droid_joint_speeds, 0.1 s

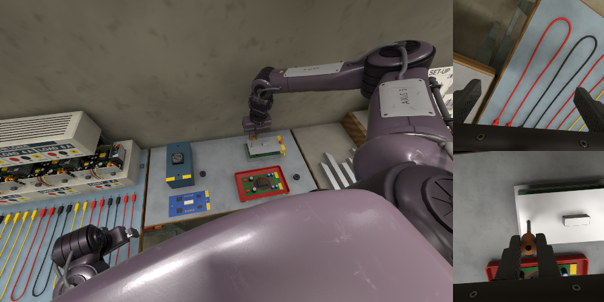R joints 93 53 -119 90 -63 2 -39, 489 -320 140, 0 0 -100, -23 -97 0, 17. L joints -40 11 2 137 11 -92 5, 278 289 132, 10 15 -98, -18 97 13, 110. Torso joints 870. Base. Camera 118 -28 747, 49 -21 -85, -39 -92 0

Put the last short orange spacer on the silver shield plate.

[-0.04, -0.02, 0.00, -0.04, 0.04, -0.01, -0.01, 0.94, 0.00, 0.00, 0.00, 0.00, 0.00, 0.00, 0.00, 0.00, 0.000, 0.000, 0.000, 0.00]
